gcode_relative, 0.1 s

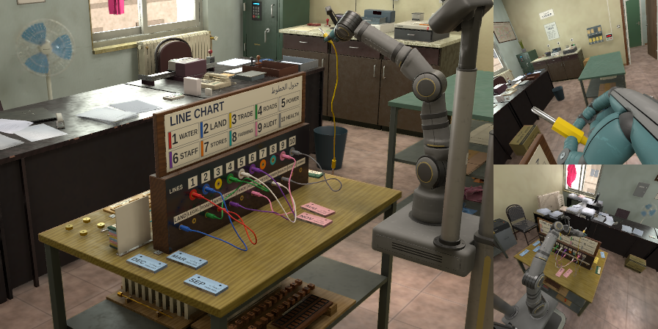R 523 -82 599, 86 -9 -50, -10 -99 0, 2, tips 15 28 90, 15 49 91, 5 38 53. Base. Camera -706 1900 942, 59 -74 -32, -78 -62 -1

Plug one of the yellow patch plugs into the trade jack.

G91 G1 X0.6 Y3.8 Z1.0 A-0.1 B-0.1 C0.4 S0.0
